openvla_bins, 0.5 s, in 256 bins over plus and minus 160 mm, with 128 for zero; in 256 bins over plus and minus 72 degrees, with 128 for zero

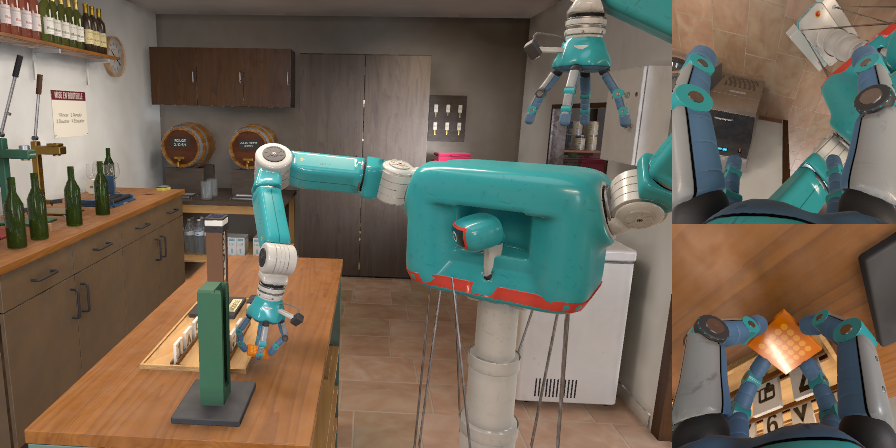R -174 281 1226, -22 96 18, -96 -18 -19, 44, tips 0 -28 122, 26 0 123, 0 30 122, -27 0 123. L 392 -172 892, -2 98 21, -82 -13 56, 126, tips 0 73 123, 73 0 123, 0 -73 123, -73 0 123. Base. Camera 574, 2 -98 -20

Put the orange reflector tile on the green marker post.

117 55 91 125 156 130 60 128 128 128 128 128 128 128 128 128 128 128 128 128 128 128 128 128 128 255 128 128 128 128 128 128 128 128 128 128 128 128 128 128 128
